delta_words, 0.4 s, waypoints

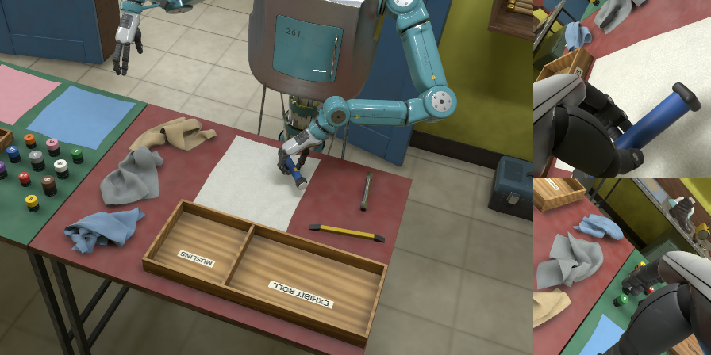R -337 1020 1488, 0 100 0, -29 0 -96, 96, tips 15 -12 123, 21 106 124, 4 106 125. L 148 1206 1260, 1 100 1, 93 -1 36, 18, tips 15 -31 124, 21 -64 125, 4 -65 125. Base. Camera 2025, 4 70 71, 100 -6 0

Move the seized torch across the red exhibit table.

R right 0 L left 42 up 1 away 15 ccw 26 close 15t502479493i499514496m500507497
